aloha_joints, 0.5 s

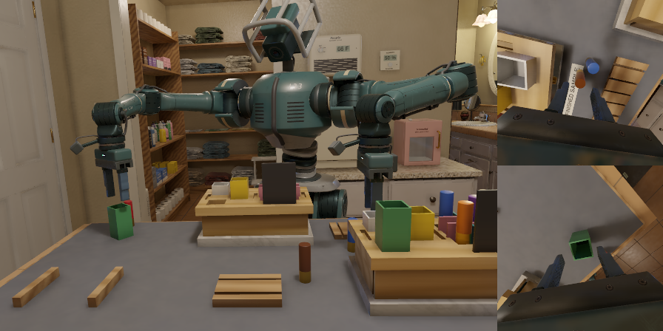R joints 96 35 -103 65 -81 83 42, 586 -262 128, 0 1 -100, -23 -97 -1, 62. L joints 108 67 -115 102 -85 80 -32, 443 359 120, 0 0 -100, -91 -41 1, 41. Torso joints 438. Base. Camera 1238 494 365, -86 -47 -18, -47 88 -4
[1.881, 1.163, -2.006, 1.780, -1.476, 1.401, -0.564, 0.37, 1.674, 0.610, -1.790, 1.130, -1.420, 1.454, 0.739, 0.56, 0.438, 0.000, 0.000, 0.000]

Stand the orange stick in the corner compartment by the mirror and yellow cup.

[1.800, 1.149, -2.026, 1.769, -1.520, 1.313, -0.555, 0.37, 1.674, 0.610, -1.790, 1.131, -1.420, 1.454, 0.739, 0.56, 0.438, 0.000, 0.000, 0.000]
